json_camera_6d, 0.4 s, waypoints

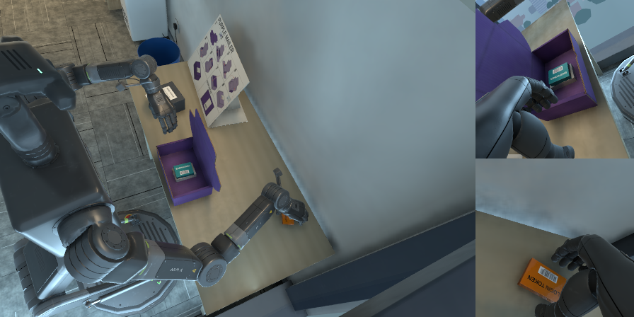R 198 214 1138, -14 49 86, 99 10 11, 67, tips 15 6 125, 21 88 126, 4 88 125, -13 89 121, -27 89 109. L -299 -136 1136, -14 50 86, -60 -73 33, 67, tips 15 -6 124, 21 -88 125, 4 -88 126, -12 -89 122, -27 -89 109. Base. Camera 1862, 14 -50 -86
{"right": {"position": [0.198, 0.214, 1.138], "rotation": [0.034, -0.864, 0.503, 0.989, 0.100, 0.105], "gripper": 0.067, "thumb": [0.015, 0.006, 0.125], "index": [0.021, 0.088, 0.126], "middle": [0.004, 0.088, 0.125], "ring": [-0.013, 0.089, 0.121], "little": [-0.027, 0.089, 0.109]}, "left": {"position": [-0.299, -0.136, 1.136], "rotation": [-0.790, 0.465, -0.400, -0.597, -0.732, 0.327], "gripper": 0.067, "thumb": [0.015, -0.006, 0.124], "index": [0.021, -0.088, 0.125], "middle": [0.004, -0.088, 0.126], "ring": [-0.012, -0.089, 0.122], "little": [-0.027, -0.089, 0.109]}, "base": [0.000, 0.000, 0.000]}

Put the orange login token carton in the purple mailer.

{"right": {"position": [0.197, 0.221, 1.149], "rotation": [0.034, -0.863, 0.503, 0.989, 0.100, 0.105], "gripper": 0.066, "thumb": [0.015, 0.006, 0.125], "index": [0.021, 0.087, 0.126], "middle": [0.004, 0.086, 0.125], "ring": [-0.013, 0.087, 0.121], "little": [-0.027, 0.089, 0.109]}, "left": {"position": [-0.299, -0.136, 1.136], "rotation": [-0.790, 0.465, -0.400, -0.597, -0.733, 0.327], "gripper": 0.067, "thumb": [0.015, -0.005, 0.124], "index": [0.021, -0.088, 0.125], "middle": [0.004, -0.087, 0.126], "ring": [-0.012, -0.089, 0.122], "little": [-0.027, -0.090, 0.109]}, "base": [0.000, 0.000, 0.000]}
